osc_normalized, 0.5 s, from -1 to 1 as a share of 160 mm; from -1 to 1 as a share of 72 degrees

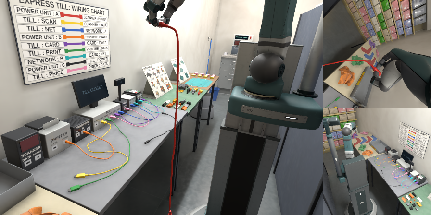R 528 -248 1350, 8 -42 -90, 100 -1 9, 0, tips 18 35 106, 19 55 108, 7 46 62. Base. Camera 908 -61 1343, -86 -36 -36, -40 91 5

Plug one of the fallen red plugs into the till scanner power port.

[0.000, 0.000, 0.000, 0.000, 0.000, 0.000, 1.00, 0.000, 0.000, 0.000, 0.000, 0.000, 0.000, 0.000, 0.000, 0.000, 0.075, 0.000, 0.000]
